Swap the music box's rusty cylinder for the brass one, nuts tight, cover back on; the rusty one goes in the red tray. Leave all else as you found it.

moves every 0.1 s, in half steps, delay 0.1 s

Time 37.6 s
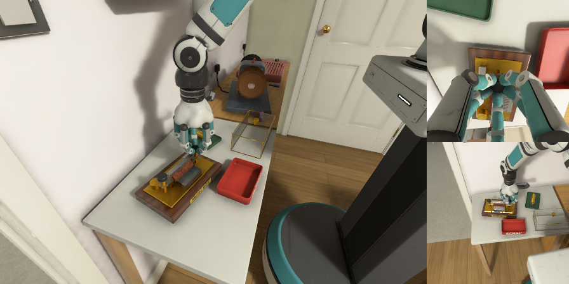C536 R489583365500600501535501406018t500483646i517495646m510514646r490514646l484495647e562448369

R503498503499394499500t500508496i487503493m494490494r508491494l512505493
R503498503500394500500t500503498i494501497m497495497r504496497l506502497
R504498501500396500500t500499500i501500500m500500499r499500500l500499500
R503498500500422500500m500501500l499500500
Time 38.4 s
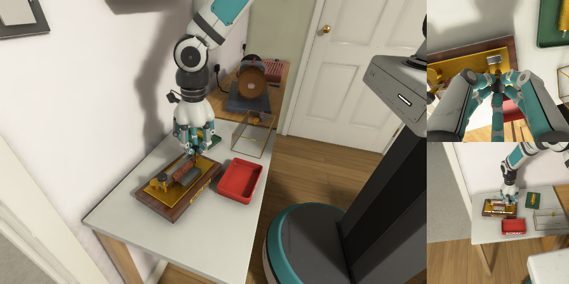C536 R489583365500600500599500484022t500481646i519494647m511515646r489515647l482494647e562448369

Rt500497500m502503500
R501498501500520500500r498503500l496499500
R501496501500560500500t500499500
R504494501500592500500r499501500
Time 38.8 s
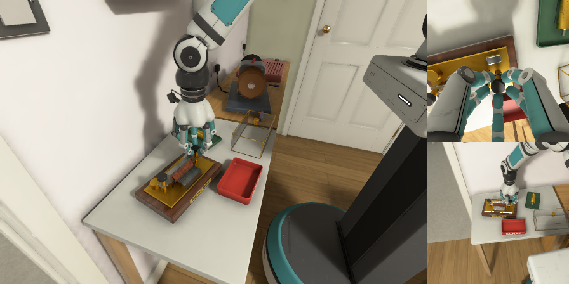C536 R489583365500600500596500472029t500477646i522493647m514518646r487518647l478493647e562448369

R504492501500602500500m501501500
R501492501500604500500
R501494501500604500500
R501496501500604500500
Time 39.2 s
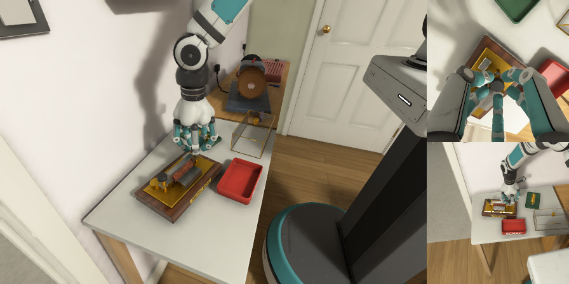C536 R489581365500600500550500413031t500476646i522493647m514519646r486519647l477493647e562447369

R501498501500602500500
R501498501500602500500
R503498500500604500500
R503498500500604500500
